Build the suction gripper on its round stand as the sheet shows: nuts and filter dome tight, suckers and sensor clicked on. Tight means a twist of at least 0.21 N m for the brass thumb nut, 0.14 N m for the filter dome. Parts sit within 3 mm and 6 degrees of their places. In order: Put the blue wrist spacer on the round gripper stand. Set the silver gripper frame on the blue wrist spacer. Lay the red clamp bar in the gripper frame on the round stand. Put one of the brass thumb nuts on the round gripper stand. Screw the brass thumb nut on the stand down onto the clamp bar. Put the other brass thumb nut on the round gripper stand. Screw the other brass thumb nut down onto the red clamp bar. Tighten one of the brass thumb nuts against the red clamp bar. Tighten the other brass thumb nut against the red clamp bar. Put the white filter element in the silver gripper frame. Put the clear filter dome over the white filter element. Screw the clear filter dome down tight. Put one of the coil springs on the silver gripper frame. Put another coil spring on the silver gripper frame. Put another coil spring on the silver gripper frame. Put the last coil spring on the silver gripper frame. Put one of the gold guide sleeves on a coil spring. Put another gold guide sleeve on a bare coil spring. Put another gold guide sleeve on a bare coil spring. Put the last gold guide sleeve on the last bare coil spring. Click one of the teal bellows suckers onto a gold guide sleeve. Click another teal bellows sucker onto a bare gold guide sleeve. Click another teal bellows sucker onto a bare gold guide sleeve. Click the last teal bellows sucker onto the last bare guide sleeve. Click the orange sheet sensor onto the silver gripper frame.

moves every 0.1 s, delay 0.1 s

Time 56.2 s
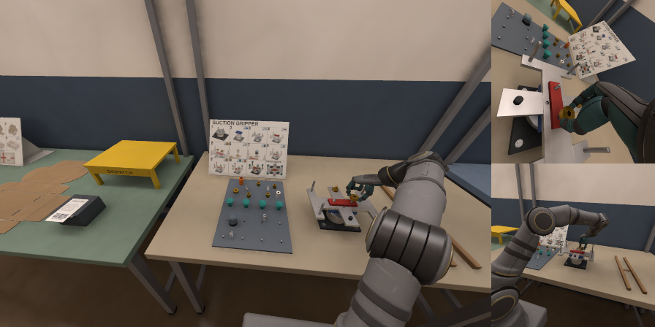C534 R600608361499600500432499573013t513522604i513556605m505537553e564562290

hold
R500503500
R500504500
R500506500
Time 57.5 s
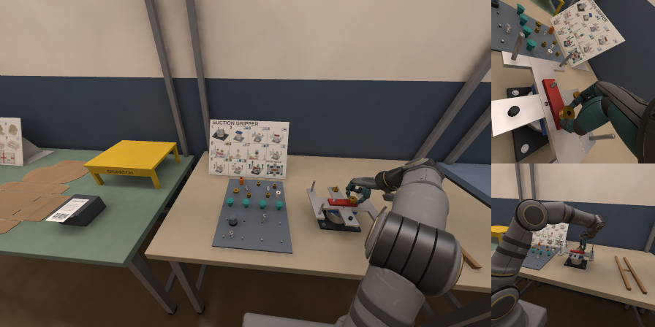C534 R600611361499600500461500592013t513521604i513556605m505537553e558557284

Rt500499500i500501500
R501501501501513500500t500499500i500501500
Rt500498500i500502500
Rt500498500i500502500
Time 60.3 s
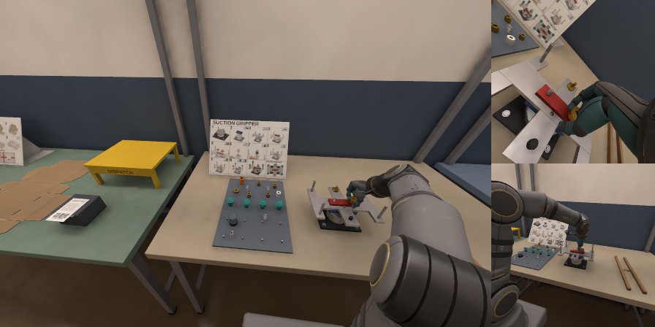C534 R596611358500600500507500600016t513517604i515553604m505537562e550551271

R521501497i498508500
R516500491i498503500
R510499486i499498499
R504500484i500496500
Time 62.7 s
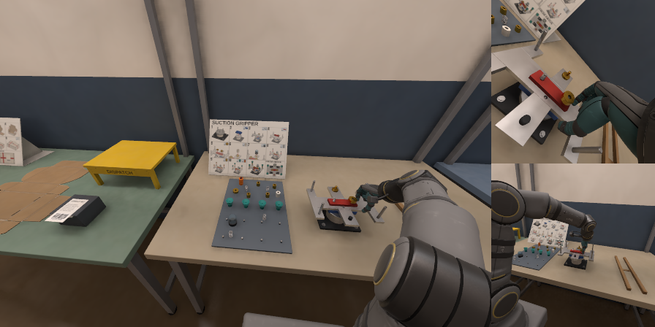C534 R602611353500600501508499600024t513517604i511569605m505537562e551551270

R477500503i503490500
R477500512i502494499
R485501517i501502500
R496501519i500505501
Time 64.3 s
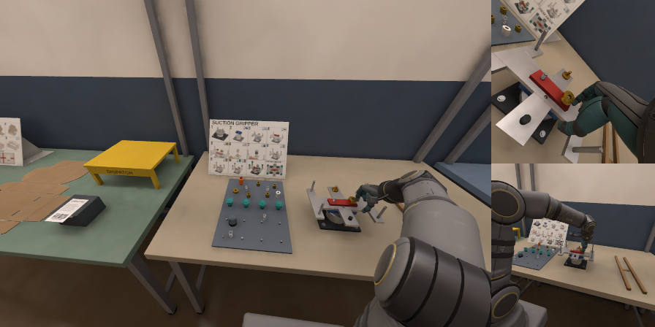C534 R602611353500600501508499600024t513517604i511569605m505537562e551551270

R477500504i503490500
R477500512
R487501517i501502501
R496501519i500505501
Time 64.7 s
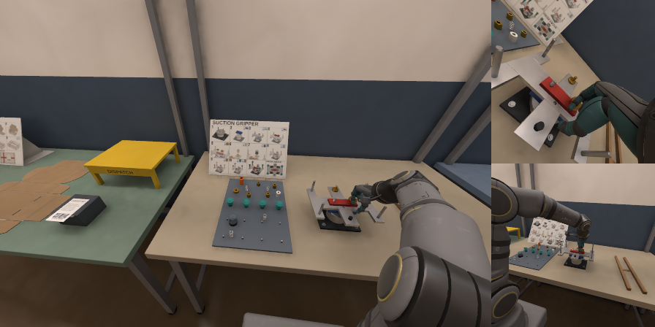C533 R597611353500600500508500600016t513517604i514554604m505537562e549551267

R503501519i499508501
R510501516i499511501
R516501513i498513502
R516501507i498513502
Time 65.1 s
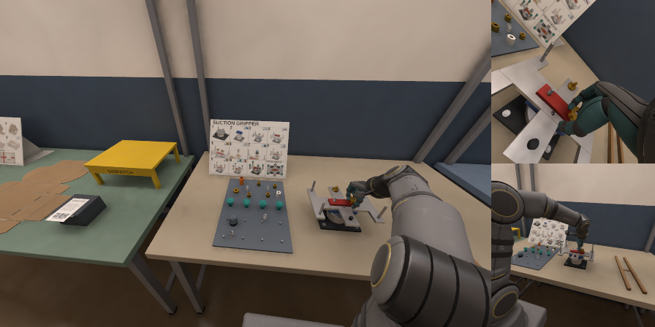C534 R596611358500600500507500600017t513517604i515556604m505537562e550551271

Ri498508501
R504500501i498502500
Ri499497499
hold
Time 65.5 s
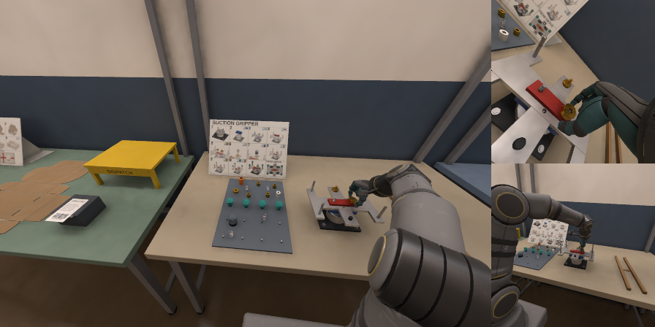C534 R599611359500600500507500600022t513517604i513567606m505537562e551552274

Ri501496499
R501500500i501498500
R506500498i501498500
R510499494i500498500
R512499490i500497500
R509500486
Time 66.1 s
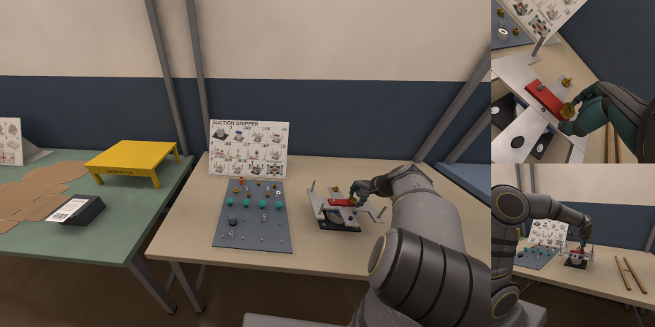C534 R601611359500600500507500600021t513517604i513564605m505537562e552552274

R503500483i500496500
R497500483i501495500
R490500485
R485500489i502492499
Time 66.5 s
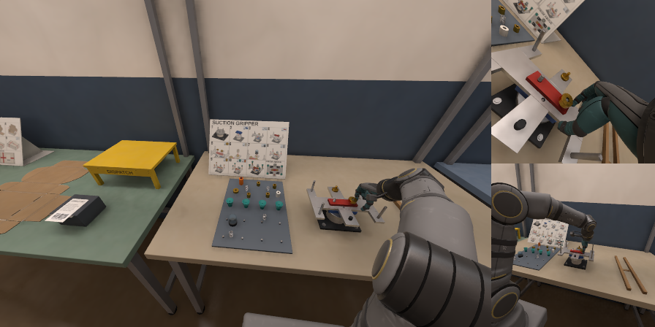C534 R603611354500600500508499600022t513517604i511566606m505537562e551552271

R480500496
R477500504i503493499
R480500512
R487501517i501503501
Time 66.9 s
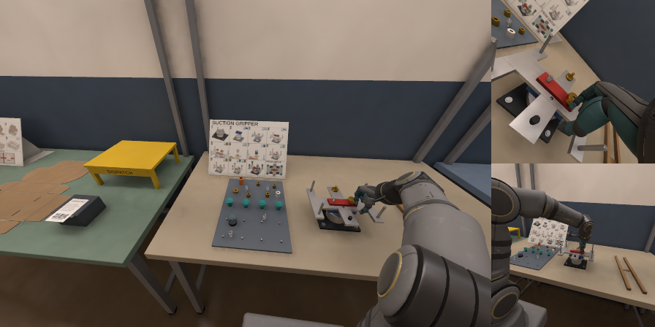C533 R598611352500600501508499600017t513517604i513555604m506537562e549551267

R496501518i500506501
R503501518i499508502
R510501516i498511502
R517501512i498513502
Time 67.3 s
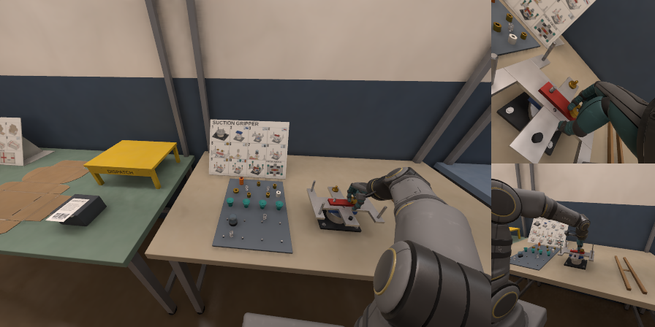C534 R596611356500600500507500600015t513517604i515553604m505537562e550551270

R525501503i498513501
R528502497i498507500
R522501507i498502500
R512501520i499497500
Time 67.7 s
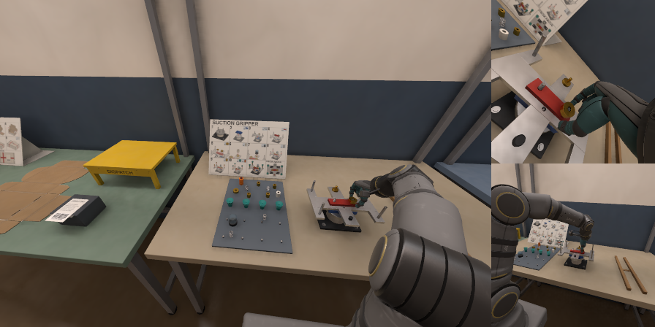C534 R601612358500600500507500600022t513517604i513567606m505537562e552552274

R497501522i500495500
R484501514
R475500508
R472499504t501501500
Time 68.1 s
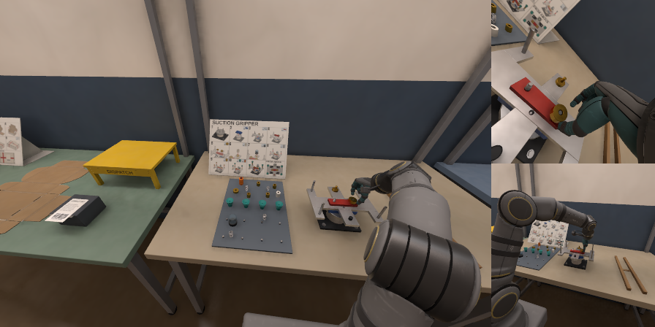C534 R603612363500600500507500600021t513517604i512564606m505537562e553554278

R475500493
R484500481t506507500
R501500479t504507500
R516500486t501502500
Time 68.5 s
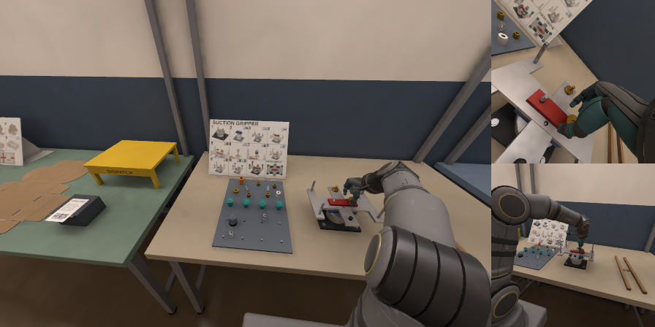C534 R595612362500600500507500600022t512515604i512563606m505537562e551552274

R525500492
R528500496t499499500
R524500508i500497499
R515500521i500495499e506509526
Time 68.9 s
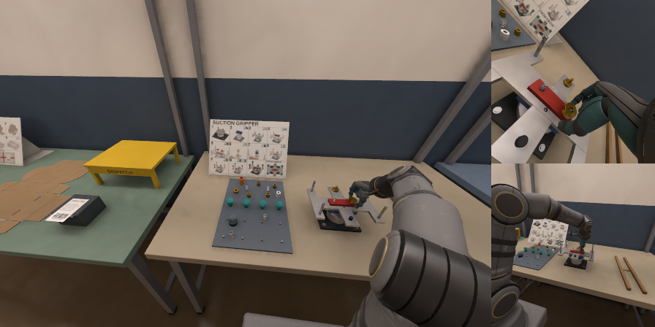C534 R601612358500600500507500600022t513517604i513566606m505537562e552552273

R499500523
R484501515i500499500
R475500508i500501500
R471500504i500501500
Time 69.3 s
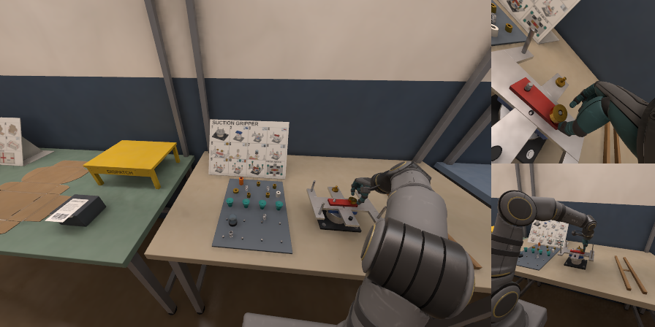C534 R603612363500600500507500600021t511516604i513561605m505537562e553554279

R475500493t505503500
R484500480t507507500
R502500479t505507500
R516500485t501502500
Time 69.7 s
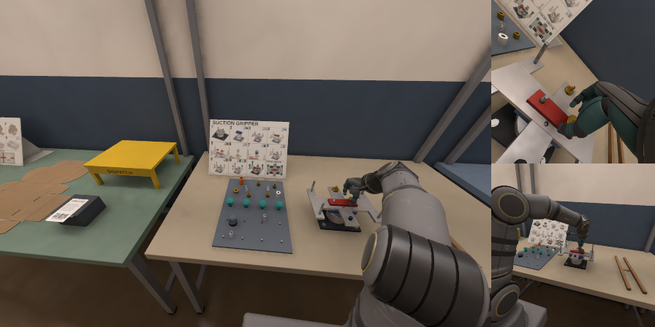C534 R595612362500600500507500600022t512515604i513562605m505537562e550552274

R525500493t499500500
R528500496
R524500508i500497500
R515500521i500495500
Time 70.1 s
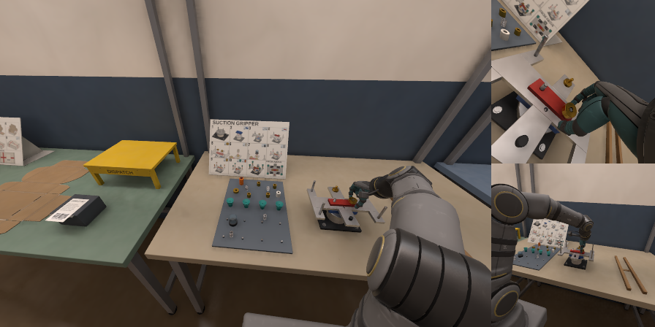C534 R601612358500600500507500600022t513517604i513566605m505537562e551552274

R499500523
R485501515i500499500
R475500508
R471500504i500501500
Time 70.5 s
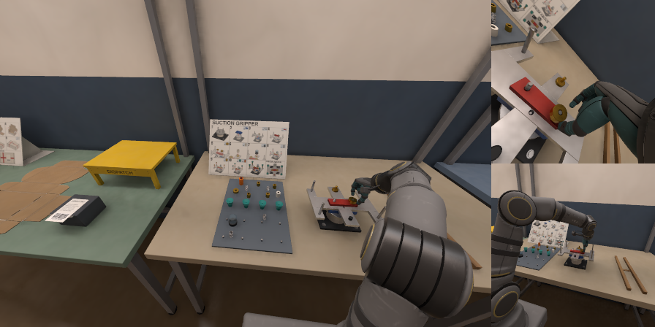C534 R603612363500600500507500600021t511516604i513561605m505537562e553554279

R474500493t505503500
R484500480t507507500
R501500479t505507500
R516500486t501502500
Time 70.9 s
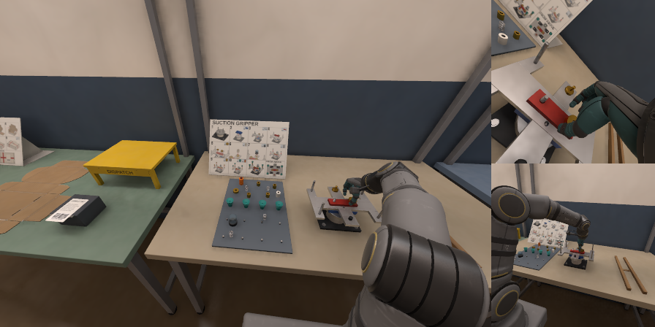C534 R595612362500600500507500600022t512515604i513562605m505537562e550552274

R525500493t499500500
R529500496
R524500508i499497500
R515500521i499495500
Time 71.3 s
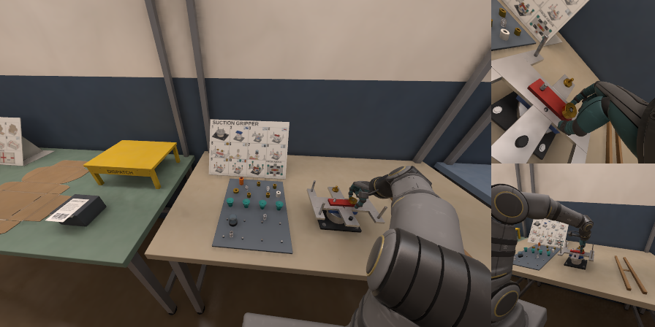C534 R601612358500600500507500600022t513517605i513566606m505537562e551552274

R498500523i500498500
R485501515
R475500508
R471500504
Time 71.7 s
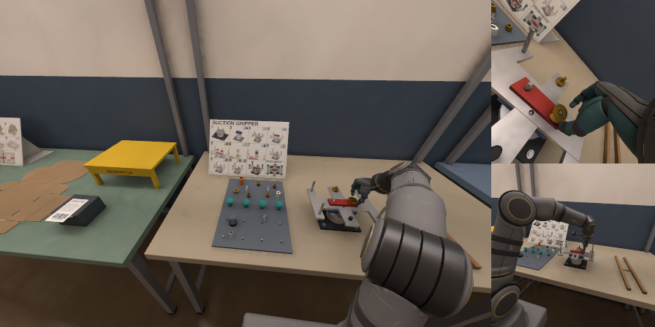C534 R603612363500600500507500600021t511516604i513562605m505537562e553554279

R474500493t506502500
R483500480t509507500
R501500479t507508500
R516500485t501502500
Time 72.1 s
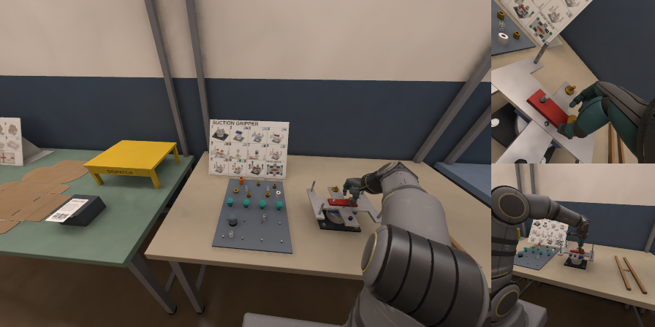C534 R595612362500600500507500600022t513515604i513562605m505537562e550552274

R525500493t499500500
R529500497t498499500
R525501508
R515501520i499495499
